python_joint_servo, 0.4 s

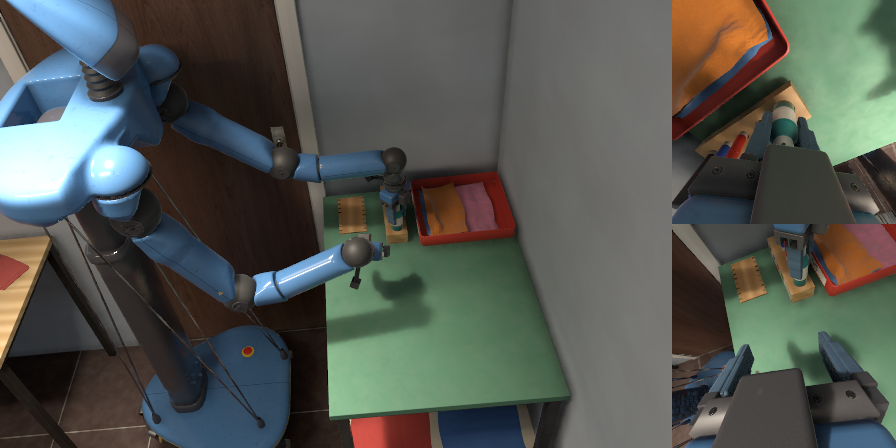R joints -6 20 89 43 -92 -64, 581 -9 928, 14 69 -71, 98 -19 0, 94. L joints -4 44 50 0 -94 -42, 677 179 867, 0 0 -100, -71 -70 0, 35. Torso joints 677. Base. Camera 582 -1229 2217, -5 72 -69, 99 -4 -11
right.servo_j([-0.109, 0.357, 1.555, 0.743, -1.609, -1.122])
right.gripper.move(0.094)
left.servo_j([-0.061, 0.770, 0.867, 0.001, -1.638, -0.730])
left.gripper.move(0.035)
torso.move(0.677)
base.move(0.000, 0.000, 0.000)

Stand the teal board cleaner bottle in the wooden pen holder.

left.servo_j([-0.061, 0.774, 0.823, 0.001, -1.597, -0.730])
left.gripper.move(0.032)
